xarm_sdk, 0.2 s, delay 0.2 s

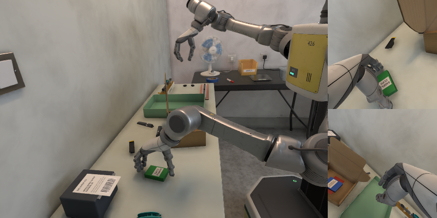R 597 -194 1105, 0 0 -100, 100 0 0, 24, tips 15 31 135, 25 71 135, 6 71 135, -11 72 131. L 749 280 808, 2 -1 -100, -93 37 -2, 97, tips 9 6 134, 25 -107 136, 7 -108 135, -11 -109 131. Base. Camera 678 844 1257, 5 -93 -38, -100 -2 -9
right.set_servo_cartesian([597.1, -194.3, 1104.9, 180.0, 0.0, 90.1])
right.set_gripper_position(197)
right.move_thumb(15.2, 30.6, 134.5)
right.move_index(24.6, 70.8, 135.1)
right.move_middle(6.4, 70.7, 135.2)
right.move_ring(-11.2, 71.6, 131.4)
left.set_servo_cartesian([749.2, 280.4, 807.9, -179.0, 0.0, -111.9])
left.set_gripper_position(797)
left.move_thumb(9.4, 5.5, 133.7)
left.move_index(25.2, -107.4, 135.8)
left.move_middle(6.7, -108.4, 135.1)
left.move_ring(-11.2, -108.6, 131.3)
base.move(0.0, 0.0, 0.0)

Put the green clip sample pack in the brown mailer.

right.set_servo_cartesian([597.3, -194.5, 1104.8, 180.0, 0.0, 90.1])
right.set_gripper_position(194)
right.move_thumb(15.4, 30.6, 134.6)
right.move_index(24.7, 71.0, 135.2)
right.move_middle(6.4, 70.9, 135.3)
right.move_ring(-11.2, 71.7, 131.4)
left.set_servo_cartesian([749.4, 280.4, 801.3, -179.0, 0.1, -111.9])
left.set_gripper_position(801)
left.move_thumb(9.3, 5.6, 133.7)
left.move_middle(6.6, -108.7, 135.0)
left.move_ring(-11.1, -108.5, 131.2)
